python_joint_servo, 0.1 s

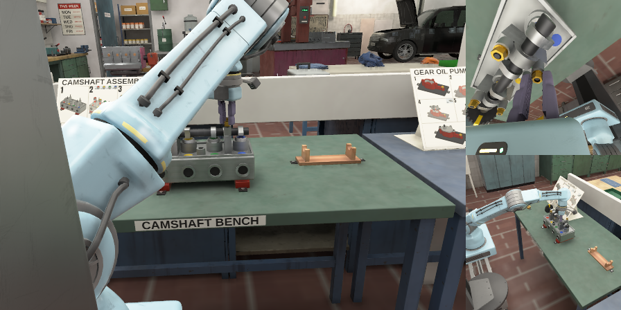R joints 44 57 56 68 -73 92 -161, 657 -200 180, 0 0 -100, -62 -78 0, 17. Torso joints 503. Base. Camera -208 -170 395, 94 -4 -34, -5 -100 -2
arm.servo_j([0.761, 0.988, 0.971, 1.187, -1.267, 1.601, -2.803])
arm.gripper.move(0.017)
torso.move(0.503)
base.move(0.000, 0.000, 0.000)

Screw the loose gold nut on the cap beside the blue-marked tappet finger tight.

arm.servo_j([0.747, 0.982, 0.948, 1.183, -1.245, 1.591, -2.621])
arm.gripper.move(0.007)
